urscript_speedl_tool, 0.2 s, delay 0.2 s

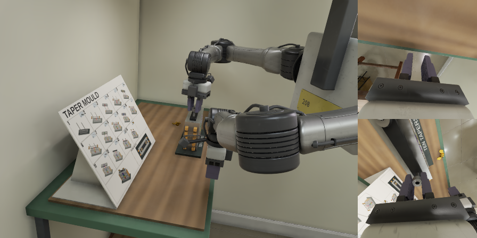R 89 359 992, 0 100 0, 91 0 -42, 19. L 144 474 737, -2 100 1, 18 0 98, 23. Base. Camera 542, 3 38 92, 100 -8 0

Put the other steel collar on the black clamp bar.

speedl(in_tool([-0.001, 0.000, 0.047, 0.00, 0.00, 0.00]), a=5) # right
rq_move(159) # right
speedl(in_tool([0.000, 0.000, 0.000, 0.00, 0.00, 0.00]), a=5) # left
rq_move(193) # left
set_base([0.000, 0.000, 0.00])
